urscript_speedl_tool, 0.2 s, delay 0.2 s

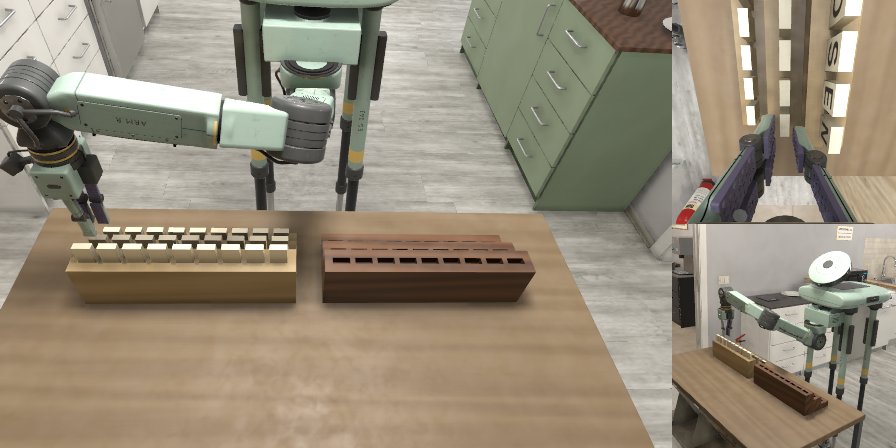R -378 600 524, 0 100 0, 4 0 -100, 18. Base. Camera 742, 5 74 67, 100 -7 0

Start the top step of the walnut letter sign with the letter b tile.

speedl(in_tool([-0.002, -0.001, 0.080, 0.00, 0.00, 0.00]), a=5)
rq_move(216)
set_base([0.000, 0.000, 0.00])
